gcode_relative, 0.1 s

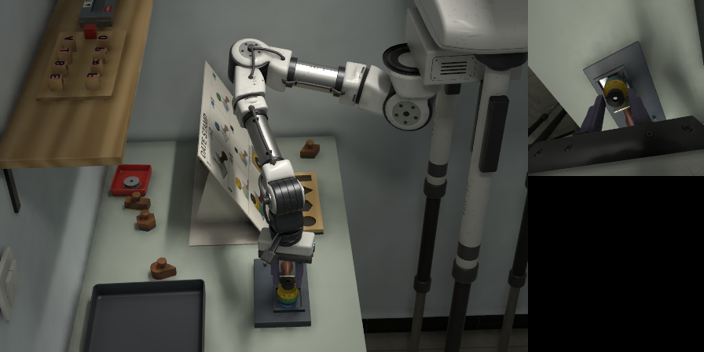R 535 255 82, -1 1 -100, 96 -27 -1, 37. Base. Camera 638 1568 1351, -4 -80 -60, -100 7 -3

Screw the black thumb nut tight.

G4 P0
